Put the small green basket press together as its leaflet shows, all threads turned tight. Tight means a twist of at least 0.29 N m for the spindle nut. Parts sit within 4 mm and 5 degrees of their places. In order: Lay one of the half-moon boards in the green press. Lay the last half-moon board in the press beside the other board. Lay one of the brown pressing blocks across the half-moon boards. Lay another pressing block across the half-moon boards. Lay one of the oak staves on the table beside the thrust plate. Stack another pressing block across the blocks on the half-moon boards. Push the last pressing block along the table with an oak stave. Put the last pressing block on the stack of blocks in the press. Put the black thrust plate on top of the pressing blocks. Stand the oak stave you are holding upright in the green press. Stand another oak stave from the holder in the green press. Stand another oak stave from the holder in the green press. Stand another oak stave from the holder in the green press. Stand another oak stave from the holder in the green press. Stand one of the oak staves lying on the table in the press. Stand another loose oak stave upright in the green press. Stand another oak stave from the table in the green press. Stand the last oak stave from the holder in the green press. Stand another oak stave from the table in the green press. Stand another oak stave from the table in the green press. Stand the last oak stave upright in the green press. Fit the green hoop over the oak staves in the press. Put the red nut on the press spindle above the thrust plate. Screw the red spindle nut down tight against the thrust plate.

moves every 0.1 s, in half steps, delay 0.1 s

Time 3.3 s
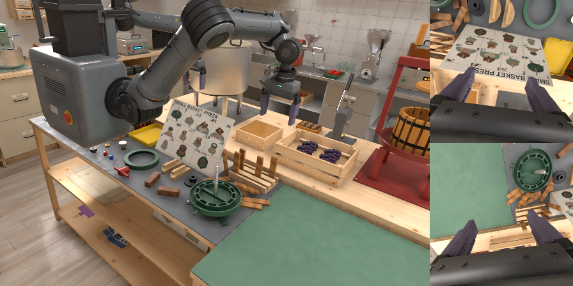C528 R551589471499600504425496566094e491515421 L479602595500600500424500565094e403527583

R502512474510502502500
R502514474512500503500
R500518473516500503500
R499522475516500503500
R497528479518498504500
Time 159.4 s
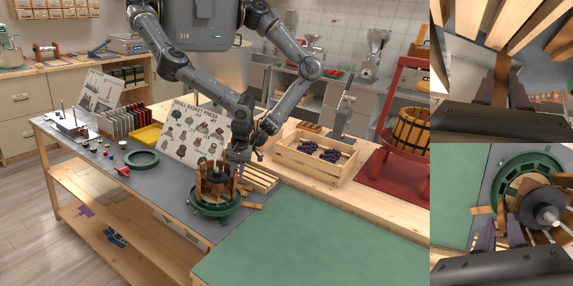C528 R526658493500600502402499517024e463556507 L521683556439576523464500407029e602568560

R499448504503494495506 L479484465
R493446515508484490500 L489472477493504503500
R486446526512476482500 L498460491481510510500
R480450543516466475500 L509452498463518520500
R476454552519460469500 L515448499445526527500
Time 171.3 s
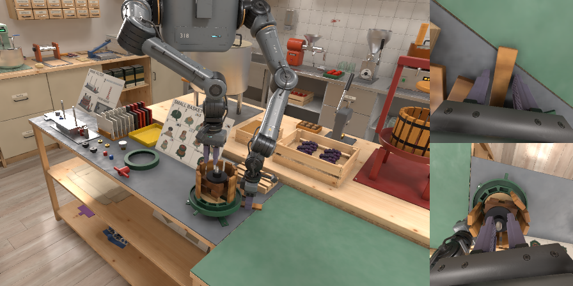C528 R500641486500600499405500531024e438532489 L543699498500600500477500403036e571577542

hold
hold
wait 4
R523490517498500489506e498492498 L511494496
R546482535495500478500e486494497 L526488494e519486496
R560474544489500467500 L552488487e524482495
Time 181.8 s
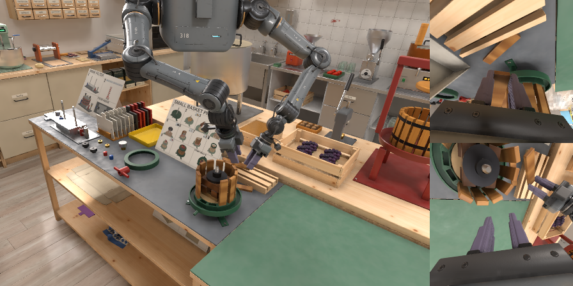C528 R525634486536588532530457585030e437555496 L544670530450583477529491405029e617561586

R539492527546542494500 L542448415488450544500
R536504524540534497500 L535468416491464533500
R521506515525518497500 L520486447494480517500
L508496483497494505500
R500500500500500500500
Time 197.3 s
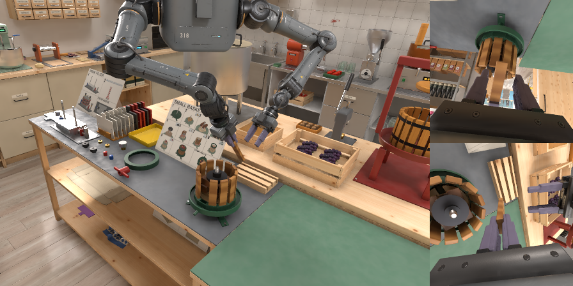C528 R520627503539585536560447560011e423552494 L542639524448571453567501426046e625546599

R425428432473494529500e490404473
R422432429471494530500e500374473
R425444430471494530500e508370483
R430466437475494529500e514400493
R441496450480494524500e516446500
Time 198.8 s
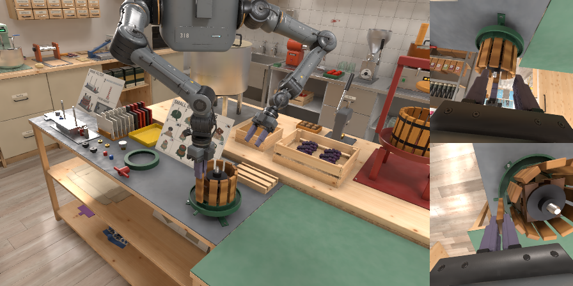C528 R491651476500600500565500576011e431539490 L543639524448571453567501426046e625546599

hold
hold
R508500508
R513500515
R516500520
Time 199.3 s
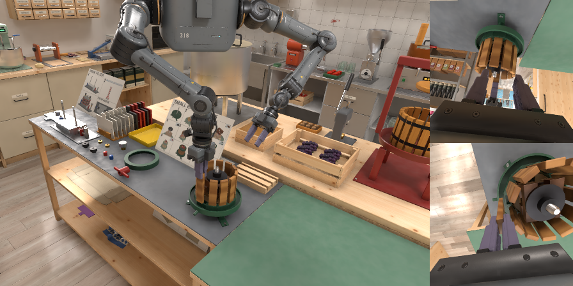C528 R492651478500600500565500576011e432540490 L543639524447571453567501426046e625546599

R515502518500500502500
R511506513
R506512508
R502520502
R500524500
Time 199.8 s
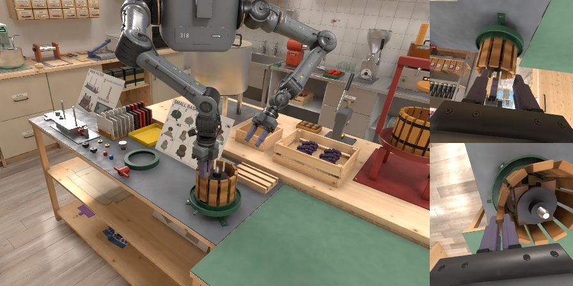C528 R495653481499600500565501576011e434542491 L543639524447571453567501426046e625546600

R500528500
R500528500500500500513
R500516500
R500504500
hold
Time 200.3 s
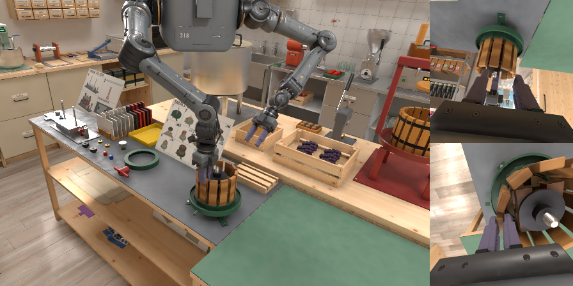C528 R495659481499600500565500576020e436546493 L543639524447571453567501426046e625546600

hold
R500500500
hold
hold
hold
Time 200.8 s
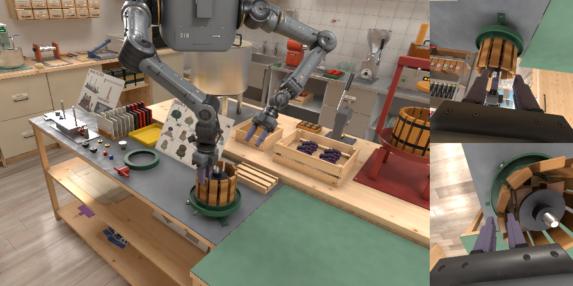C528 R495659481499600500565500576024e436546493 L543639524447571453567501426046e625546600

hold
R500478500
R500454502500502500515e489468487
R494442507500508500500
R487442520500516500500
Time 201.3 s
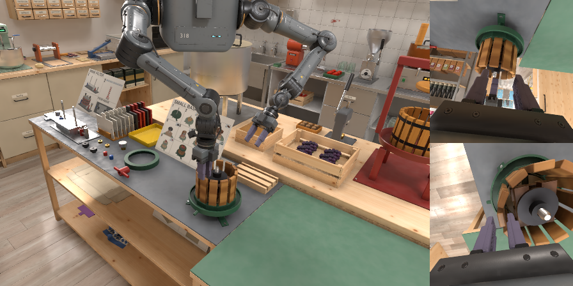C528 R495652481499600500566501575024e435543491 L543639524447571453567501426046e625546600

R472462543500524500500
R458488569500532500500
R444514588502540500500e441520505
R437530597502544500500e442532512
R437540601500544500500e445542518
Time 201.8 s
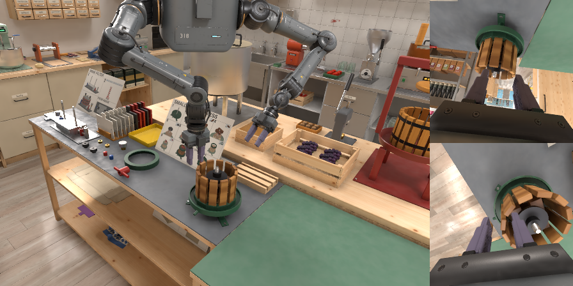C528 R483647498499600500585501552039e421541490 L543639524447571453567501426046e625546600

R438546603500542500500e448548523
R437548599500542500500e444558532
R437550597500540500500e434574549
R439550597500538500500e418592574
R439552597500536500500e412592593
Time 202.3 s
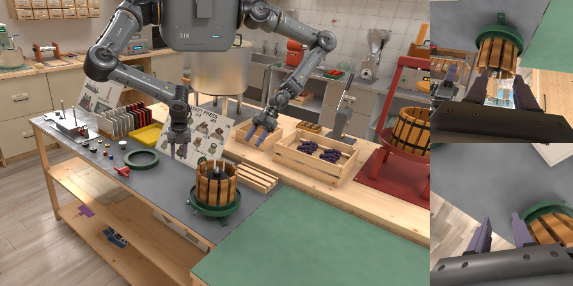C528 R464662528500600500599500511039e400562503 L543639524447571453567501426046e625546600

R437552597500534500500e412574599
R437552597500530500500e410558611
R439552597500526500500e406542618
R437550597500524500500e418516601
R438548595498522500500
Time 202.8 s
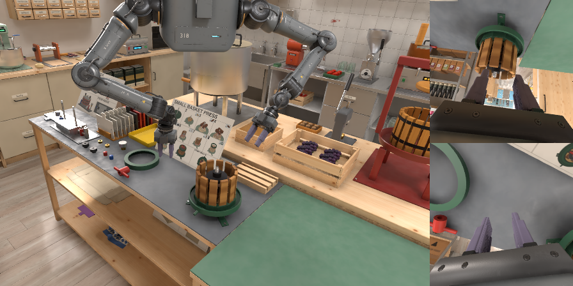C528 R446677555499600501598501482039e376577532 L543639524447571453567501426046e625546600

R440546593498520498500
R445542588500516498500
R453532573500512498500e491500514
R474518541498506498500
R492506508
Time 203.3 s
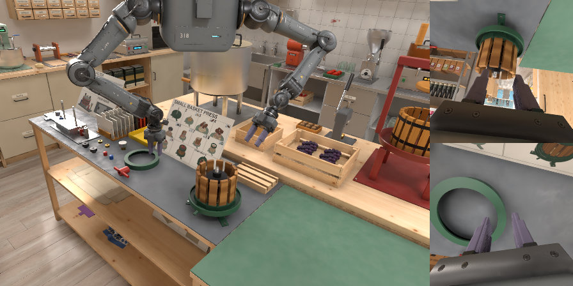C528 R432686576499600501595501469039e370576540 L543639524447571453567501426046e625546600

hold
hold
hold
hold
R503534495500504500500
R505568489500508500479
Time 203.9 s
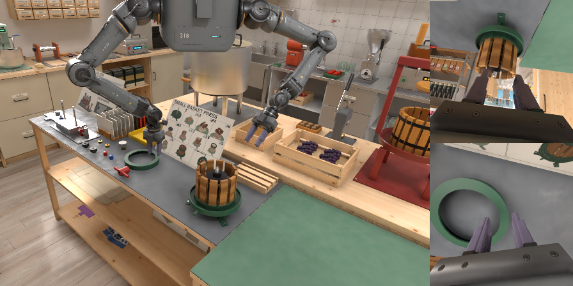C528 R432687576500600500595500468039e370576540 L542639524447571453567501426046e625546600

R506568491e531530507
R503550497e526522502
R500526498
hold
R500502500500500500490
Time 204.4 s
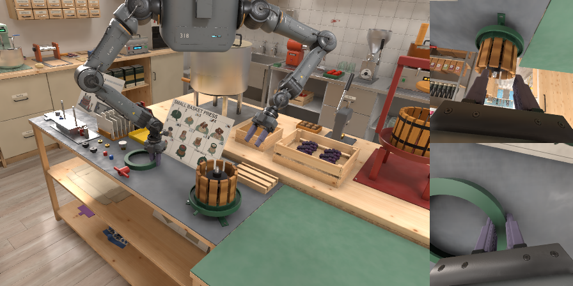C528 R433701574500600500594500466021e377582542 L542639524447571453567501426046e625546600

R500502500500500500490
R500502500500502500490
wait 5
R500480500
R502454498500498500500
R508428490500480500500e479470477
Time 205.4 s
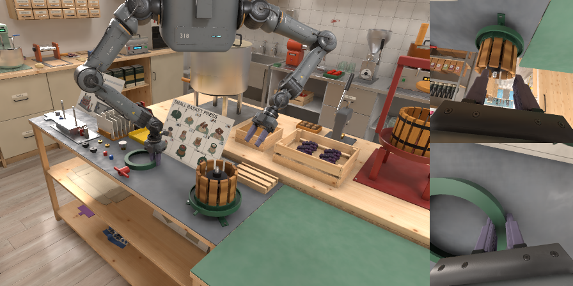C528 R434698574501600500594499465021e374580541 L543639524448571453567501426046e625546600

R524408477500462502500e486468464
R544406461502452502500e498476465
R556416451502448500500e512490472
R559430448500446500500e530506474
R557440447500446502500e547520474
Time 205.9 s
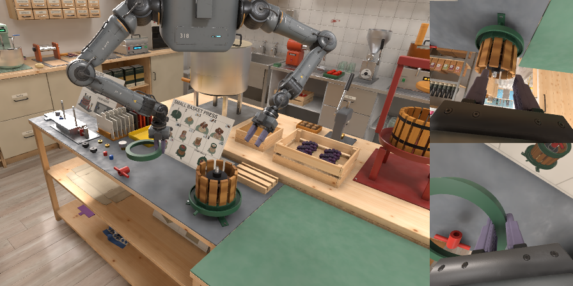C528 R444675565501600500600499506020e375575531 L543639524447571453567501426046e625546600

R562442442500440502500e569526464
R568442435500434502500e589522448
R573444428499428504500e611500416
R578444425497422503500e630460386
R581448420497418503500e634422378
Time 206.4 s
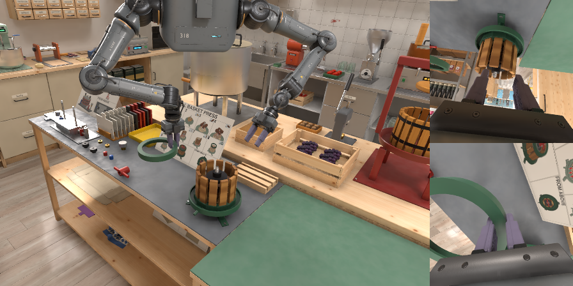C528 R461660550502600501581498559020e392577519 L542639524447571453567501426046e625546600

R582452418497418503500e631398390
R584456418497420503500e626386411
R584462418498422502500e609402444
R588472417496426501500e587432470
R585486423496432501500e576460488
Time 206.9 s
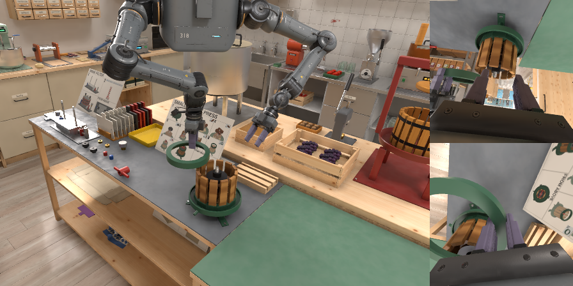C528 R487647526500600502507498600020e429549493 L543639524448571453567501426046e625546600

R570508436496444499500e562482499
R552524450494458499500e541506507
R525520473494476499500
hold
hold
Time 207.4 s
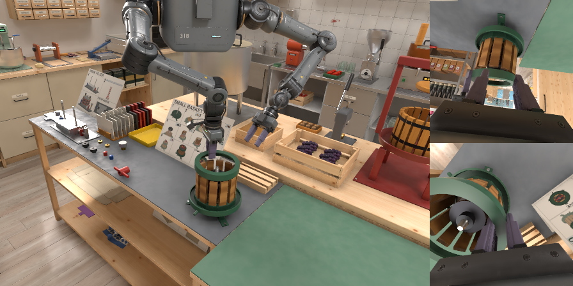C528 R501651514499600501466499594020e439548494 L543639524448571453567501426046e625546600

R500498500
hold
R500504500493500496500
R498510500489500495500
R496518499
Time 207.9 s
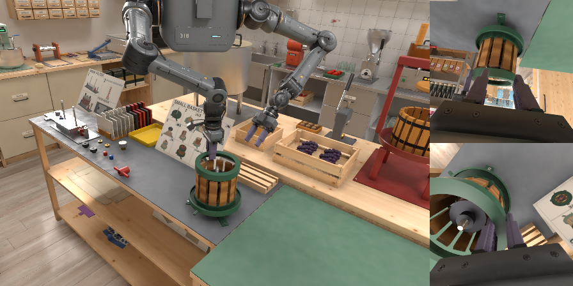C528 R501651514501600499467501594020e438549494 L543639524447571453567501426046e625546600

R498522498
R500526498496500499500
R500530500498500500512
R500518498
R500504498
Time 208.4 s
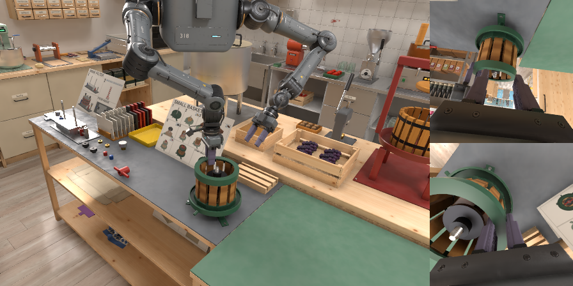C528 R501659514501600498467503594020e439553496 L543639524447571453567501426046e625546600

hold
hold
hold
hold
hold
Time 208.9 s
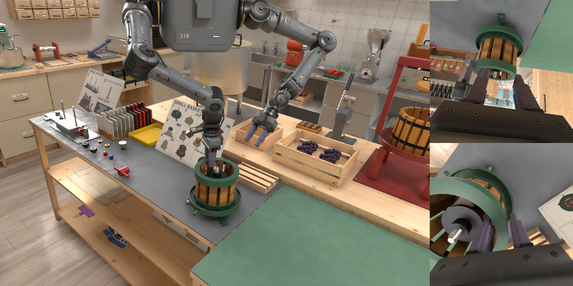C528 R501660514501600497467504594032e439553496 L543639524447571453567501426046e625546600

R500480500
R498458502500500500519
R489450502500496500500
R478456507500494500500
R452474520502490500500e464478488
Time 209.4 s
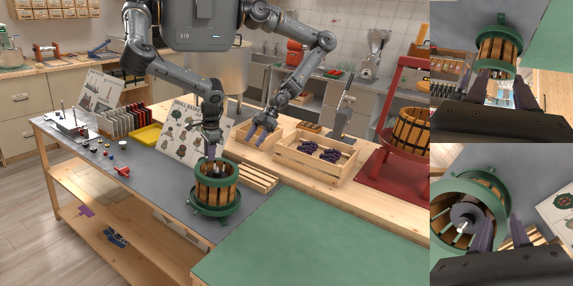C528 R499651514502600496465504594032e437549494 L543639524447571453567501426046e625546600

R426494531502486502500e445486490
R406512536500486502500e429500496
R397522540500484500500e417506504
R394528542502484500500e414508509
R394532542502484500500e413506513
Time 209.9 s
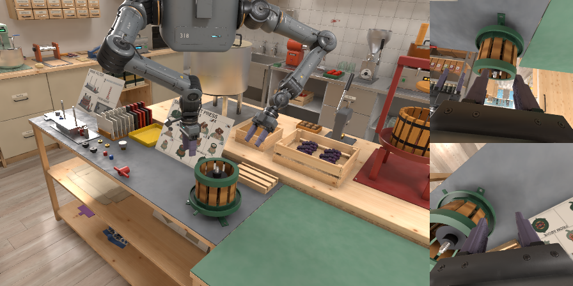C528 R475652523501600497452503588051e420547492 L543639524447571453567501426046e625546600

R394536542502482500500e402516525
R397536540502484500500e386528544
R396538542502484500500e368536569
R396540542500484500500e366530585
R397542538500486500500e378514589
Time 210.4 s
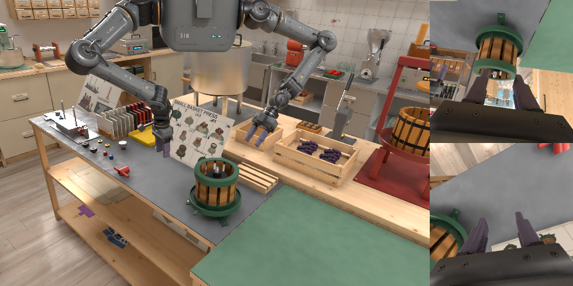C528 R443664536501600499438502578051e382555507 L543639524447571453567501426046e625546600

R400544537500486500500e391502593
R399546539500488500500e409492588
R399548539500488500500e427488578
R404550536500488500500e441490573 L500500500
R406552536500490498500e458492558
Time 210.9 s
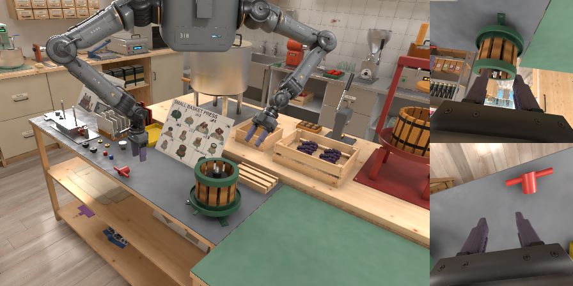C528 R417676545500600500430500571051e362554526 L543639524447571453567501426046e625546600

R415550532500492498500e473498545
R431544526498494500500e483506537
R462526516498496500500
R488508506
hold
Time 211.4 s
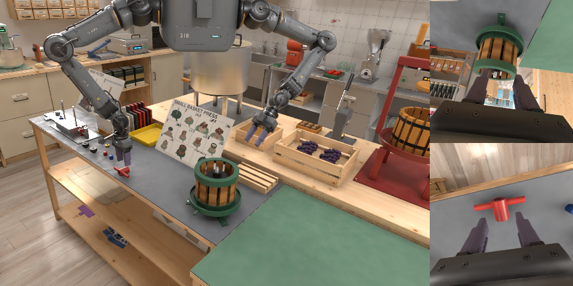C528 R400686552501600499426501567051e355554537 L543639524447571453567501426046e625546600

hold
hold
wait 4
R504534501502498500500
R505566503502498502479
R507566504
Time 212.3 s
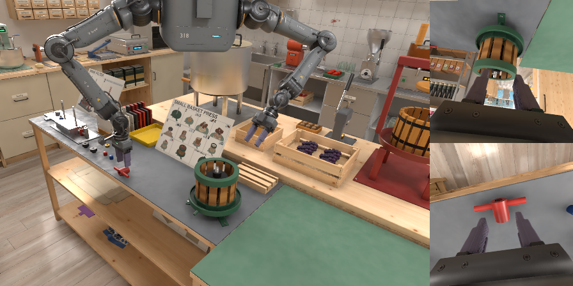C528 R400692552501600500425500566051e359560536 L542639524447571453567501426046e625546600

R502548502
R496524499
hold
R498506500500498500490
R500506500500498500490
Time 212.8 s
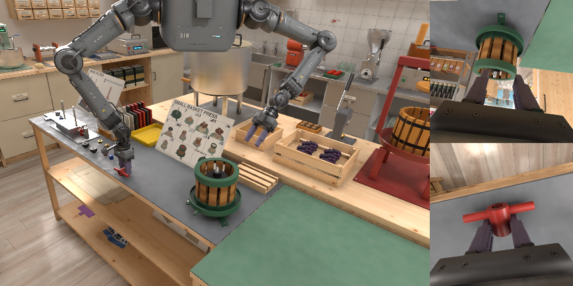C528 R401700552500600500425500567034e362564536 L542639524447571453567501426046e625546600

R500506500500500500490
hold
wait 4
R500484500 L467504499505502497506
R502464498498498500500 L433508497509502496500
R510446490489482493500 L409508494513504495500
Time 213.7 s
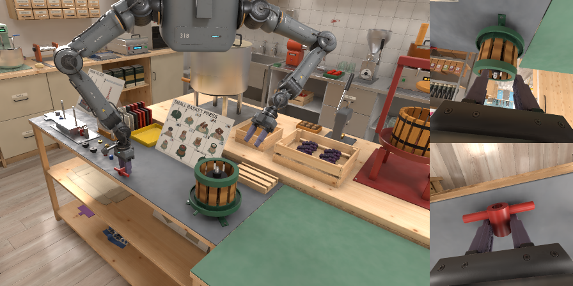C528 R401697552501600500425501566033e360562536 L538639524448573455567502426046e623551596

R531440482477464483500e467462521 L402508497520504492500
R551448473466454478500e476480525 L402508497525504491500
R560458468459448481500e488500528 L402508499527506490500
R569464464453444483500e501520525 L404508499532508487500e424552381
R574468461446442484500e513534517 L403508501534508485500e404542368
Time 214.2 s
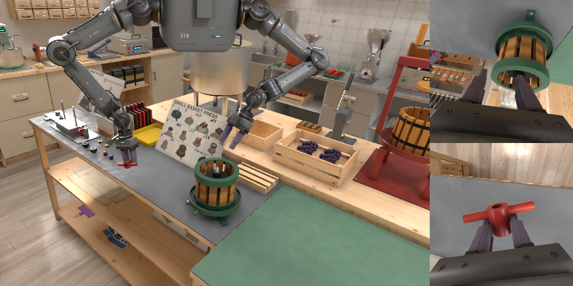C528 R411685547518596480409524534033e355557541 L513641523452583472564512424052e613565578

R577472460441444487500e519546523 L403508501536508484500
R578472462436448492500 L405510501539508482500
R582470461433452495500 L405512501537506482500
R592468457431454499500 L405514503535506483500e361494405
R600466455430460503500 L407518504530506486500e366468411
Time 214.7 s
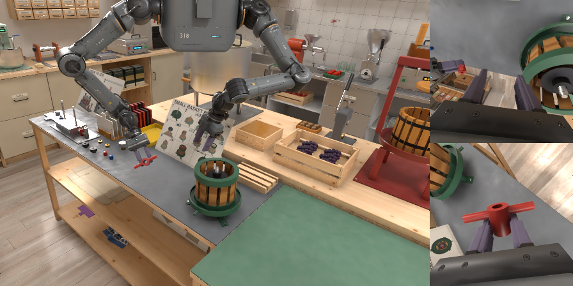C528 R433677536546572448412533467033e361570546 L486644523464593505562528427052e580573544

R607464454434468504500e561564512 L412524499525506487500e370464430
R600464457446478504500e550550513 L423528497519504490500e381482463
R579468466460486503500 L435528498514502493500
R547480482479492501500 L463518500
R516492493
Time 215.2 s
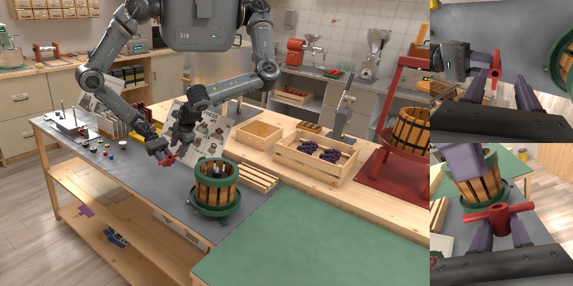C528 R459668525561540432425502434033e376585548 L464651522475593527563537432052e547568529

R500498500498500500500 L502502500500500500500
hold
R500500500 L500500500
L500504500
L495524505500492498500
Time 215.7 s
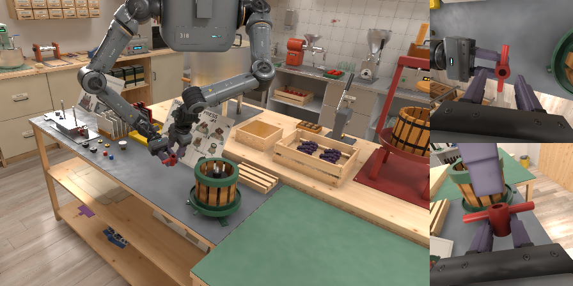C528 R461667524562538431426500433033e377585548 L462652523475593528563538432052e545568529

L492546510501486496500
L489548512500490498500
L492536510
L495518505
L498506502
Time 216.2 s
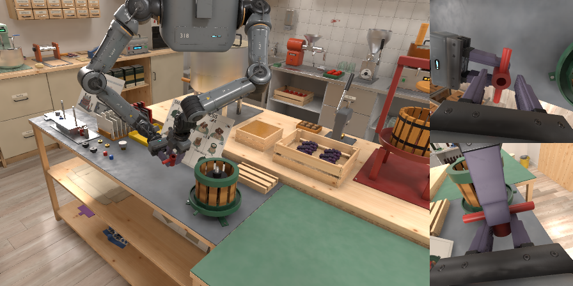C528 R461667524562538431426500433033e377585548 L460661525475593527568537436052e542572532

hold
L500500500500500500460
L500500500500500500460
L500500500500500500460
hold
L500500500500500500460
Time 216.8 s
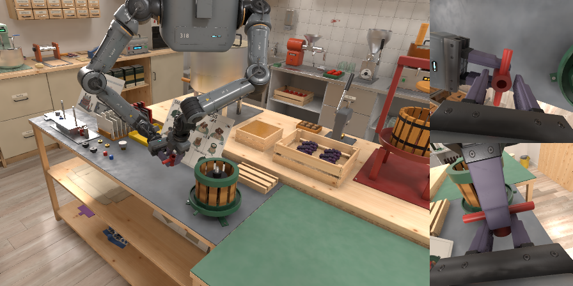C528 R461667524562538431426500433033e377585548 L460662525475593527568537436034e541573533

L500500500500500500466
hold
hold
R500500500500500500517
hold
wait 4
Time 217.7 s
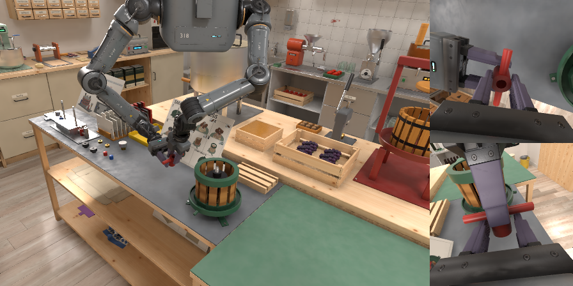C528 R461667524562537431426500433050e377585548 L460663525475593527568537436034e541573533

R495498503 L503488497
R489494512 L508472492
R483490521e479490520 L521456480497500495500
R478486526e472488524 L540444468494498492500e532466474
R476484525 L559440456490498490500e548444461
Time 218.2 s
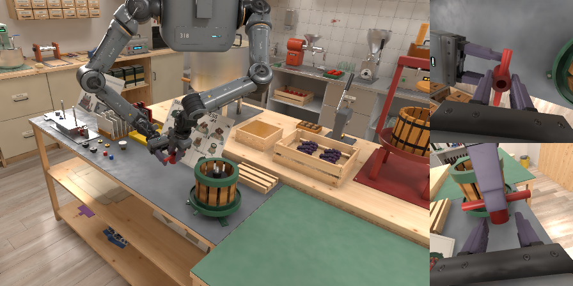C528 R458665527562538431426500433050e373584551 L464655522477594525569534436034e546568529

R482482518 L575444447487498487500e551420454
R489478512500500500540e479484512 L584450443483498484500e550414458
R500474500500500500540 L591458442484496482500e546418467
R505478495500500500540 L593464443483496484500e548432480
R505488495500500500540 L596472439483498484500e549452492
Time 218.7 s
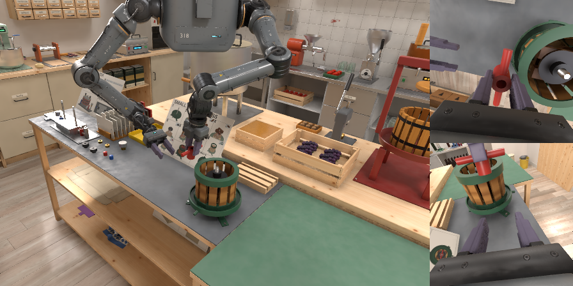C528 R455659531562538431426500433060e368580552 L486642508490599510574514434034e561547520

R500498498500500500527 L590486444487498487500e543470499
L578500452490498490500e538482504
L555504465494498492500e524488503
L524502485497500497500
hold
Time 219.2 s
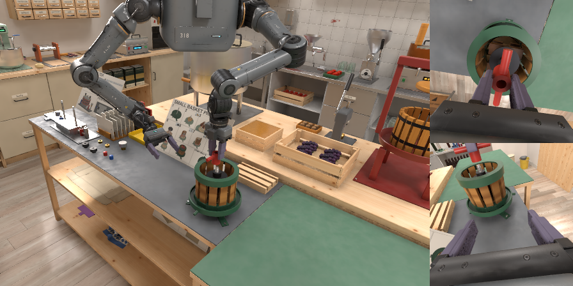C528 R456659530562538431426500433094e368580552 L506640496500600501576500435034e569543520

hold
hold
hold
L502512500
L502524500498500502500
L502524500
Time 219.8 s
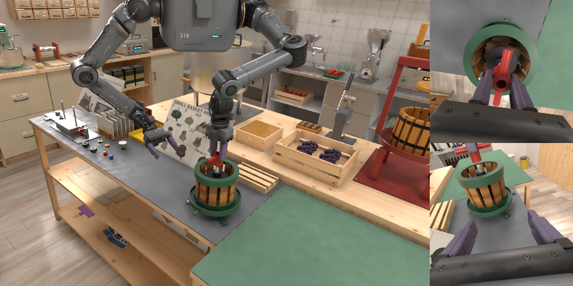C528 R456659530562538431426500433094e368580552 L507641495500600500576500435034e569543521

L502518500500506502500
L500508500500546500500
L500502498500588500500
L500502498500604500500e489470487
R500500500 L500502498500606500500
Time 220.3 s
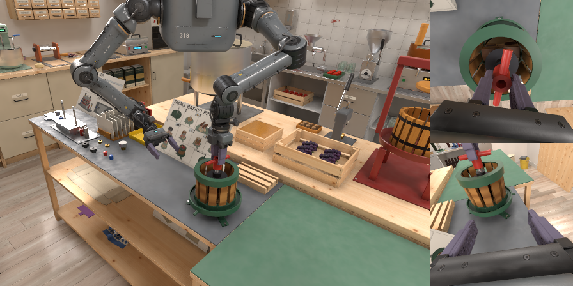C528 R456659530562538431426500433094e368580552 L507645495499600499549500413034e569543520

L500502500500608500500e481464485
L498502500500608500500
L498502500498608500500
L498502500498600500500e476468488
L498502500500562500500
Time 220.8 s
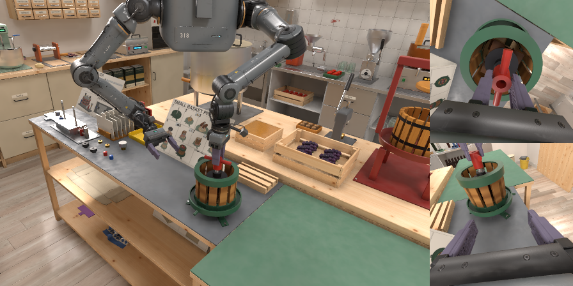C528 R456659530562538431426500433094e369580552 L507646495499600501449500414034e564533517

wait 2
L500502500500500500500
hold
L500504500500500500540
L500504500500500500540
L500504500500498500540
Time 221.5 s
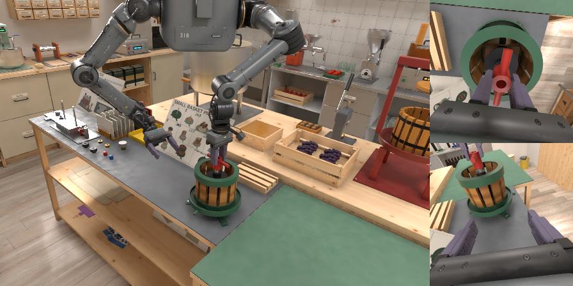C528 R456659530562538431426500433094e369580552 L507646495499600501427500432034e562530516

L500504500500498500540
L500504500500498500540
L500500500500500500540
L500498500500500500532
hold
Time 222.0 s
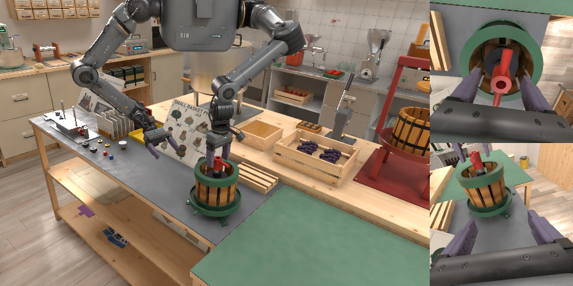C528 R456659530562538431426500433094e369580552 L507646495499600501427500431074e562531516

L500500500
hold
hold
hold
L501502506
L497504540498500500500
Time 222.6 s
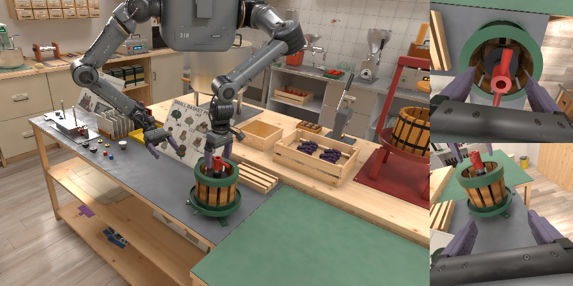C528 R456659530562538431426500433094e369580552 L507646495499600501428500431094e562531516

L499508578497500497500
L514508583
L533504565e535496508
L555500537
L568500515
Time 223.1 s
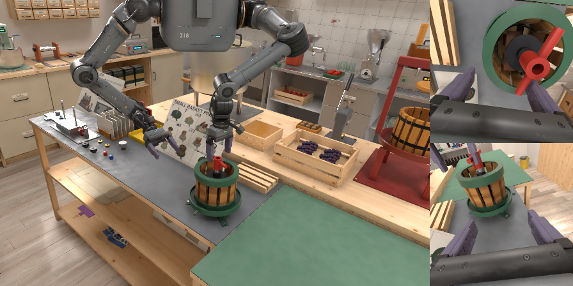C528 R455659530562538431426500433094e368580552 L510647511500600499428500431094e568532517

L569500483e564502525
L559502454e554510524
L539502435e519500508
L510500426
L474500433
